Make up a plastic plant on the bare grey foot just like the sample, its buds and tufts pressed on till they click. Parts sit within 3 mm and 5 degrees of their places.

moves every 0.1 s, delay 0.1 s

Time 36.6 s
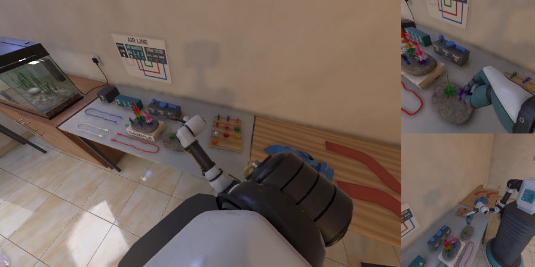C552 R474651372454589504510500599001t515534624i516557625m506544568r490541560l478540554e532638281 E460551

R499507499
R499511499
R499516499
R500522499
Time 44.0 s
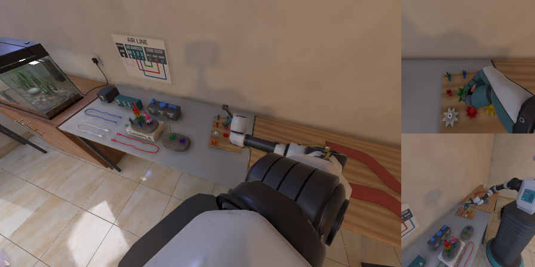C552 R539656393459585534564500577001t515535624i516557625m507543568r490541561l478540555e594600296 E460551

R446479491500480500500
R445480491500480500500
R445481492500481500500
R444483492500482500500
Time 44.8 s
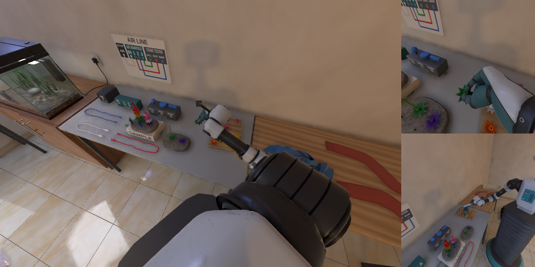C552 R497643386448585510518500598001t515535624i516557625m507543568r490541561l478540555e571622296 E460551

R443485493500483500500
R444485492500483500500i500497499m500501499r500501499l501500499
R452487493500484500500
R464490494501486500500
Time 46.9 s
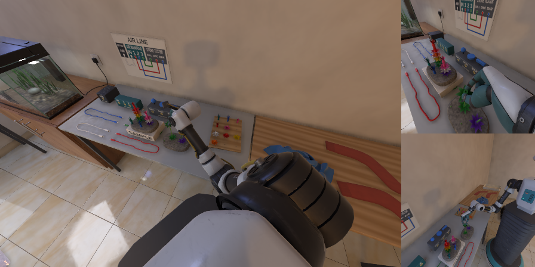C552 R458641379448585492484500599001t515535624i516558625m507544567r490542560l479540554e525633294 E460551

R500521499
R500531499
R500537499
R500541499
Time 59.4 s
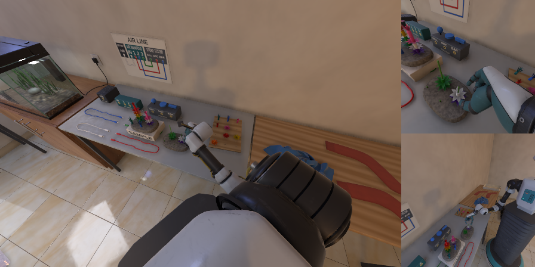C552 R482661372453588503508500600026t515518624i515575625m506544573r490541565l479539559e544637279 E460551

R555499499501522501500
R555500499500522501500
R555500499500522500500
R555500500500522500500
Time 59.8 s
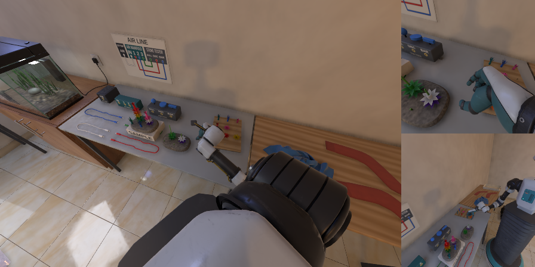C551 R502660373455588517535500594026t515518624i515575625m506544574r490540566l479539559e562633277 E460551

R554500500500522500500
R554500501500522500500
R554500501500521500500
R554501501501522500500
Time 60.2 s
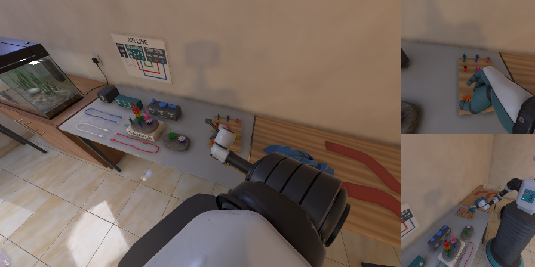C551 R524661373461587529560500580026t515518624i515575625m506544574r490540566l479539559e581622279 E460551

R553502500501522500500
R552503501501522500500
R550504502500522500500
R545504502500521500500
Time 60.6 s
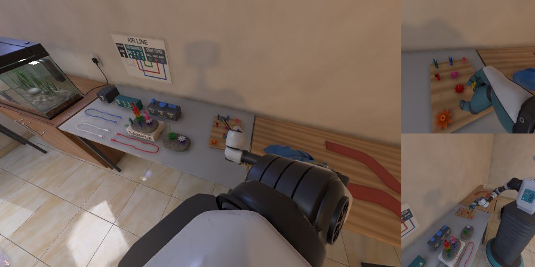C551 R545662374471587540581500559026t515518624i515575625m506544574r490540566l479539559e595606284 E460551

R535505502500518500500
R524505503500515500500
R512505502500510500500
R504502502500506499500
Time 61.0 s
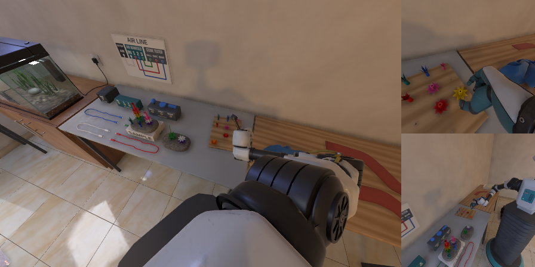C552 R560664375481587546593500538026t515518624i515575625m506544574r490540566l479539559e599598288 E460551

hold
hold
R498499500
hold
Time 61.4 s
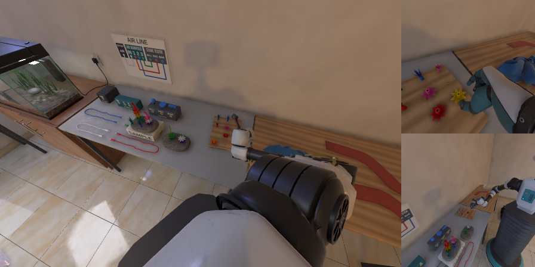C552 R562665376484587547594500533026t515518624i515575625m506544574r490540566l479539559e597602287 E460551

R498502502t500507500i500494500
R497511509t500512500i500489500
R495521514t500512500i500489500
R494522513t500511500i501489500
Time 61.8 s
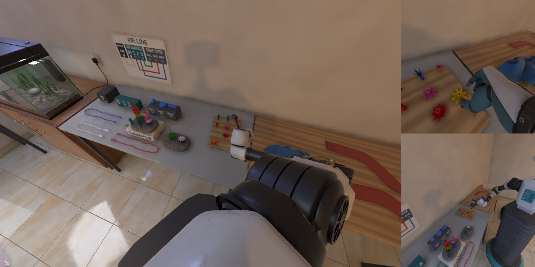C551 R562667377484587547594500533018t515524624i515570625m506544574r490540566l479539559e595605286 E460551

R495517508t500500499i500498500
R497508504t500503499i500495499m500500498r500500498l500501498
Rt499503500i500496500m499500500r500500501l500501500
Rt499502501m500500501r500500501l500500501
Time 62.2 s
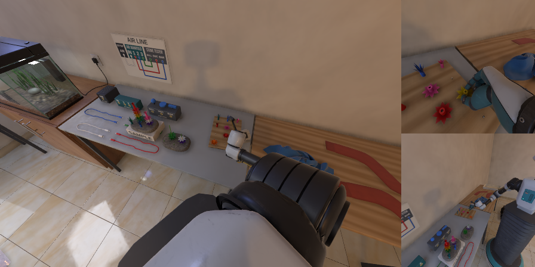C552 R560674381484587547594500533007t515531624i516562625m506544574r490540565l479539559e586616283 E460551

Rt500502501
Rt500501499
Rt500503499i500497499m500500497r500500498l501500498
Rt500505499i501495499r500500497
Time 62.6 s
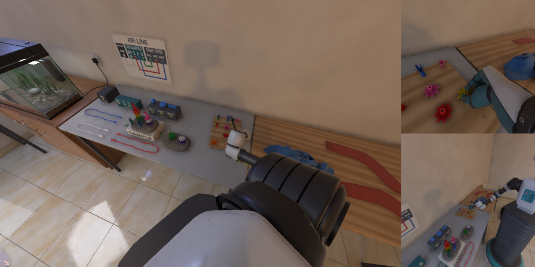C552 R560674381484587547594500533003t515534625i516559626m506544575r490540566l478539560e586616283 E460551

Rm500500497l501500497
Rm500500497r500500497
Rm500500497l500501498
Rr500501498
Rl500501499
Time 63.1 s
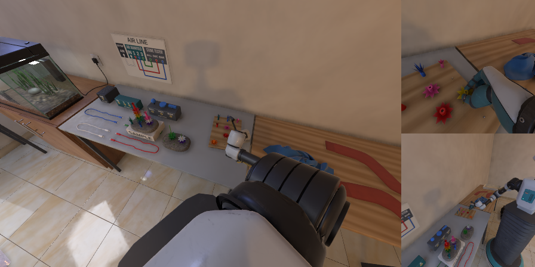C552 R560674381484587547594500533001t515534625i516558626m506544569r490540562l479540556e586616283 E460551

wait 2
R499495499
R499490499
R499482500
R497477501500499500500
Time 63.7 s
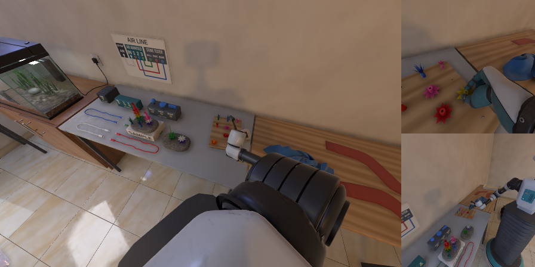C552 R560672381484587547594500533001t515534625i516558626m506544569r490541561l479540555e587615284 E460551

R487477500500493500500
R474479500500487500500
R458480500500482500500
R447479501500480500500t501504499
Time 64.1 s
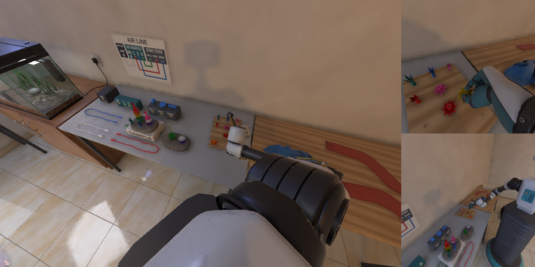C552 R554664381479587545590500543001t515534625i516558626m506544569r490541561l479540555e592608287 E460551

R442479500500479500500
R440478501500478500500
R441479501500479500500
R440479501500479501500
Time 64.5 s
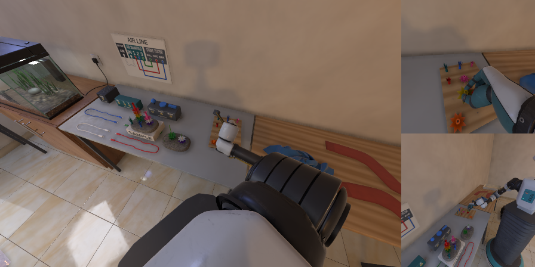C552 R532656381467587537575500566001t515534625i516558626m506544569r490541561l479540555e584617286 E460551

R440479501500478501500
R440479501500478500500
R441480501501478500500
R440480501501479500500
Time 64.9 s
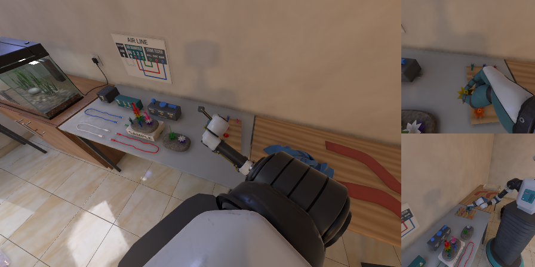C552 R509649381458587526553500585001t515534625i516558626m506544569r490541561l479540555e568628286 E460551

R440480501500479500500
R440480501500479500500
R440480500500478500500
R442481500500479500500
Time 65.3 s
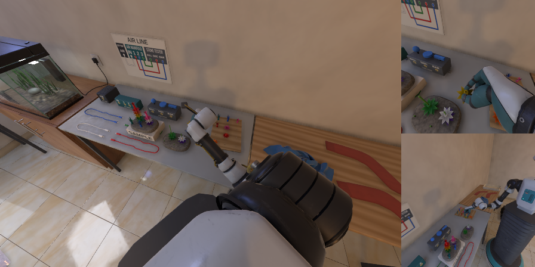C552 R486642381452587514527500596001t515534625i516558626m506544569r490541561l479540555e546634289 E460551

R451483500500482500500
R463488500500486500500
R478493499501490500500
R489496499501494500500
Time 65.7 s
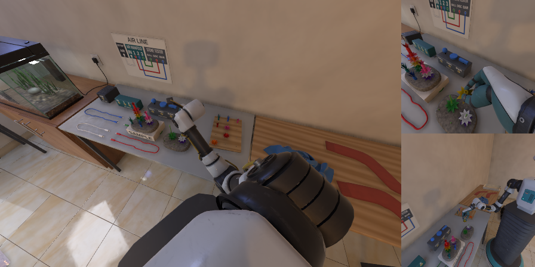C552 R469636381451587502505500600001t515534625i516558626m506544569r490541561l479540555e529633294 E460551

hold
R499498499500499501500
hold
hold
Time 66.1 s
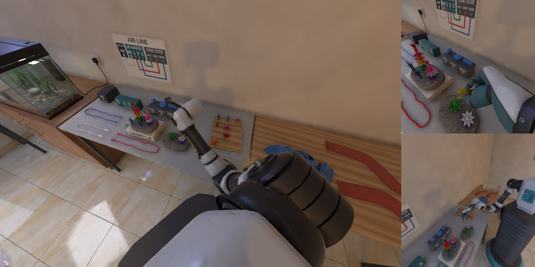C552 R467636381450587501501500600001t515534625i516558626m506544569r490541561l479540555e527633294 E460551

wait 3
R500498498
hold
hold
R500499498
hold
hold
R488500496
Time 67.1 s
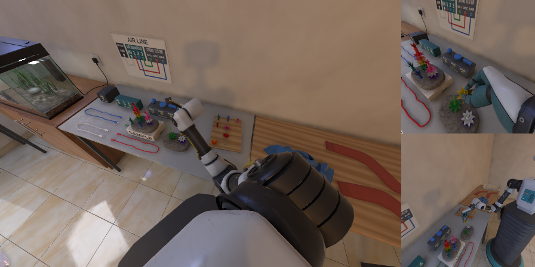C552 R467636381450587501501500600001t515534625i516558626m506544569r490541561l479540555e528633294 E460551

R477501494
R473502493
R480503495
R490505497
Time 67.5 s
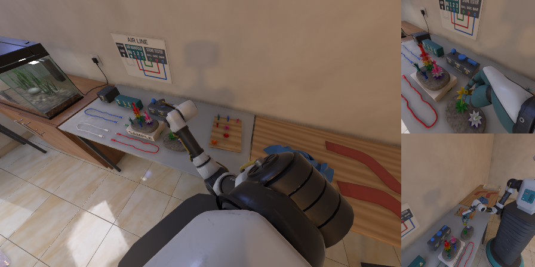C552 R460637379450587501501500600001t515534625i516558626m506544569r490541561l479540555e520633292 E460551

R497505498
R501505499
R501505499
R500505499
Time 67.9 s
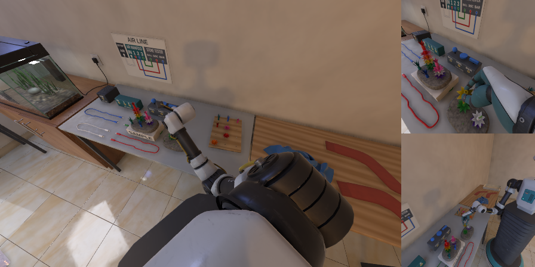C552 R458640379450587501501500600001t515534625i516558626m506544569r490541561l479540555e517633290 E460551

R499506498
R499510498
R500516498
R500523499
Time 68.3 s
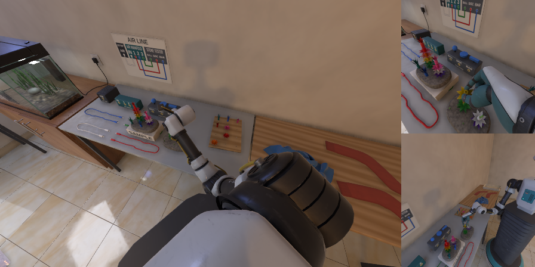C552 R458644379450587501501500600001t515534625i516558626m506544569r490541561l479540555e518634289 E460551

R500527499
R500531499
R500530498
R500521498
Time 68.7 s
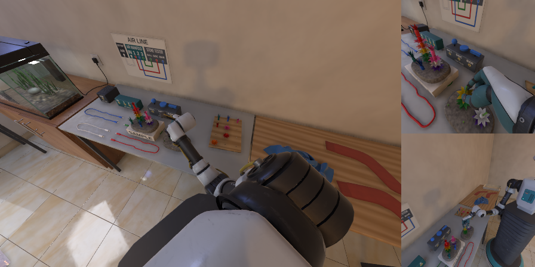C552 R458655379450587501501500600001t515534625i516558626m506544569r490541561l479540555e520635286 E460551

R500511499
hold
R500500499
hold
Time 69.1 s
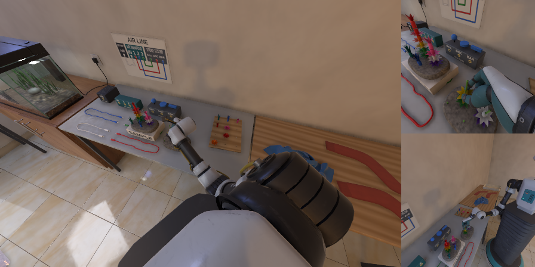C552 R459660379450587501501500600001t515534625i516558626m506544569r490541561l479540555e521636285 E460551

hold
R499499499500499500500t501502499i500498499
R499499499500498500500t499500500i500499500
Rt500498500i500502500
R500498499t500496500i500504500
Rt500490500i499511500m500500501r500500501l500500501
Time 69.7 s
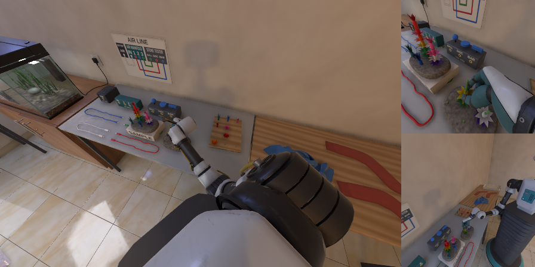C552 R458660379450586500499500600003t515533625i516559626m506544569r490541561l479540555e521636285 E460551

Rt500490500i499510500m500500502r500500502l500500502
Rt499494500i499506500m500499503r500499503
Rm500499503r500500502l500500502
Rm500500502r500500502
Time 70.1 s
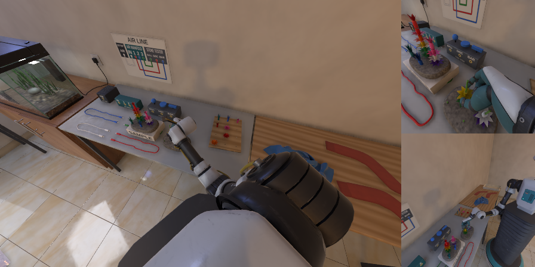C552 R458660379450586500499500600017t515524624i515568626m507543571r490540564l479540557e521636285 E460551

R502495499t500493500i500507500m500500502r500500502
R504491499t500492500i500508500l500499501
R514486502500503500500t500495500
R527485508500507500500t500499500i500502500
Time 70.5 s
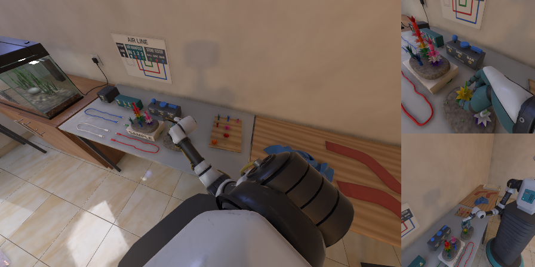C552 R460658379450586500499500600026t515518625i515575626m507543574r490540566l478540559e522636285 E460551

R541487513500511500500l501500501
R549493515500513500500t500501500
R554498514500514499500
R555500512500514499500
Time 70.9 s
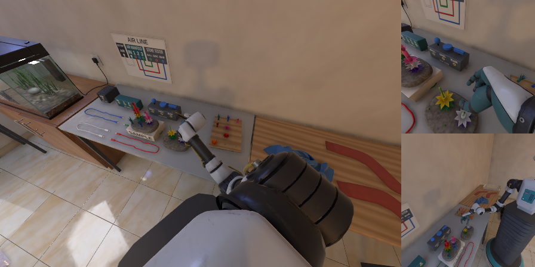C552 R476655384450586507514500599026t515518625i515576626m507543574r490540566l479539560e533635288 E460551

R556502510500514500500
R556504508500513500500
R557505507500513500500
R556505507500513500500
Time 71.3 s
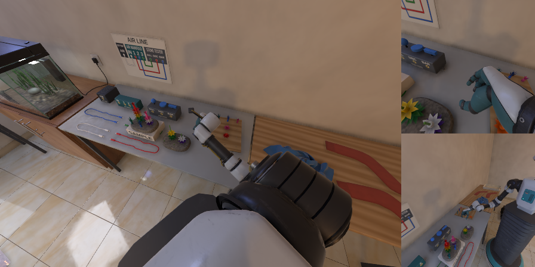C552 R497656389453587516532500595026t515518625i515576626m507543574r490540566l479539560e553632290 E460551

R555506507500514500500
R555507507500514499500
R556507508500514499500
R556507509500513499500
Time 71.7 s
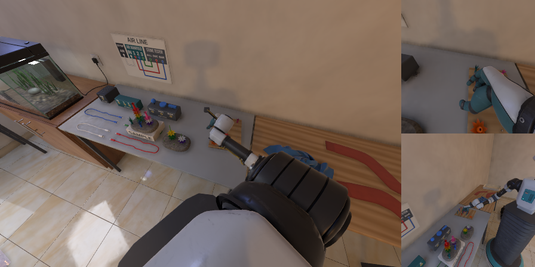C552 R519659392456587524548500587026t515518625i515576626m507543574r490540566l479539560e572623292 E460551

R556507509500513500500
R555506509500514500500
R550506507500513500500
R541507506500512500500
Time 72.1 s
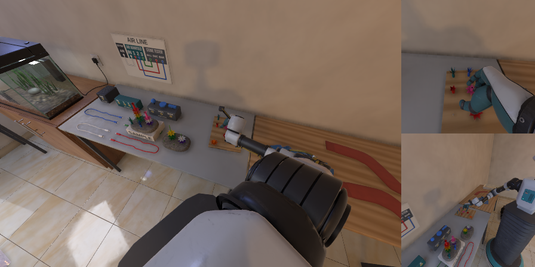C552 R541662396461587531563500577026t515518625i515576626m507543574r490540566l479539560e587609294 E460551

R527506504500509499500
R513505503500506499500
R504503501
hold
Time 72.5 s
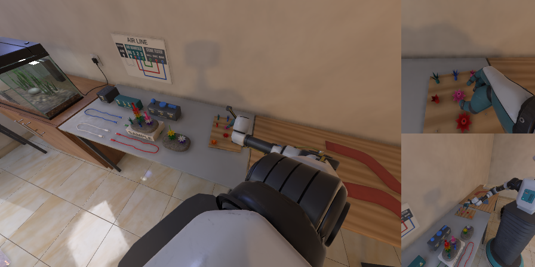C552 R551665397465587535571500570026t515518625i515576626m507543574r490540566l479539560e591605295 E460551

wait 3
R499498500
R499498501
hold
hold
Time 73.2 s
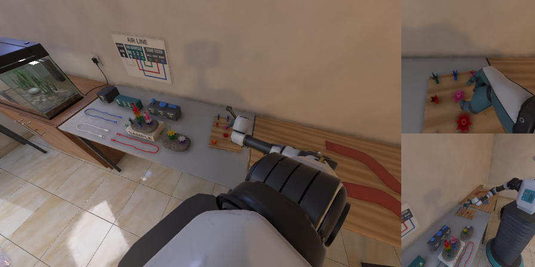C552 R551665398465587535571500570026t515518625i515576626m507543574r490540566l479539560e590606295 E460551

hold
R494510505501501500500t500507500i500492500
R489521510t500512500i500487500
R488524510t500512500i500487500
R491517507t500512500i500490500
